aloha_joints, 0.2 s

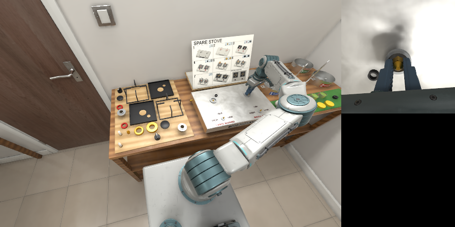R joints 79 77 73 61 -70 82 141, 484 -516 93, 1 0 -100, -31 95 0, 15. Torso joints 547. Base. Head -14 54. Camera -6 133 728, 57 -14 -81, -24 -97 0
[1.371, 1.346, 1.278, 1.063, -1.228, 1.427, 2.462, 0.14, 0.547, 0.000, 0.000, 0.000, -0.237, 0.948]

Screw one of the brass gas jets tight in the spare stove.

[1.370, 1.344, 1.275, 1.063, -1.225, 1.425, 2.481, 0.00, 0.547, 0.000, 0.000, 0.000, -0.237, 0.948]
